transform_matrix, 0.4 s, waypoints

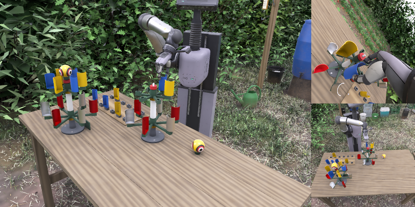R 468 -24 303, 0 -1 -100, 96 -28 0, 25, tips 13 13 104, 13 63 105, 6 38 53, -8 36 47. Base. Camera 1550 430 686, -83 -38 -41, -42 91 2
matrix: 0.279 0.960 -0.004 0.468 0.960 -0.279 -0.011 -0.024 -0.011 -0.001 -1.000 0.303; gripper: 0.025; thumb: 0.013 0.013 0.104; index: 0.013 0.063 0.105; middle: 0.006 0.038 0.053; ring: -0.008 0.036 0.047
base: 0.000 0.000 0.000

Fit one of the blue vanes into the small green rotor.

matrix: 0.402 0.916 -0.006 0.470 0.915 -0.402 -0.009 -0.016 -0.011 -0.001 -1.000 0.303; gripper: 0.032; thumb: 0.013 0.007 0.104; index: 0.012 0.068 0.105; ring: -0.008 0.035 0.048
